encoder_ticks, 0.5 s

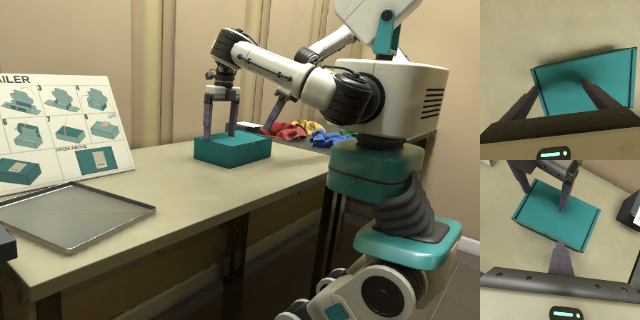R joints 138 19 -123 117 -77 50 68, 443 -33 128, 39 14 -91, 37 -93 1, 0. L joints 108 12 -108 64 -69 86 49, 558 85 90, 0 3 -100, 2 -100 -3, 113. Torso joints 253. Base. Camera -286 968 334, 62 -74 -26, -75 -66 8
3621,2265,644,3384,1169,2619,2816,0,3273,2185,815,2773,1261,3031,2605,113,253,0,0,2048

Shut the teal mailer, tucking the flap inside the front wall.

3601,2395,576,3462,856,2704,2546,31,3313,2238,830,2809,1282,3058,2615,59,253,0,0,2048
